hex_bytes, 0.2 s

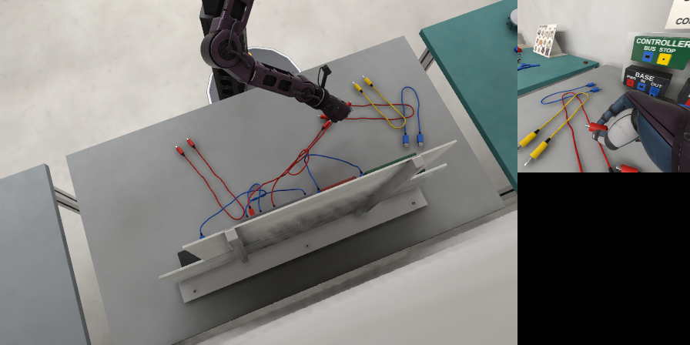R 259 1123 571, 46 78 42, 66 1 -75, 3, tips 13 27 104, 14 47 105, 6 38 52, -8 35 47, -18 35 42. Base. Camera 2058, -2 95 30, 100 2 0

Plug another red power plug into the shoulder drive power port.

81981381173280B8F4FFF8047F080B7FF810817800800800800800800800800800800800800
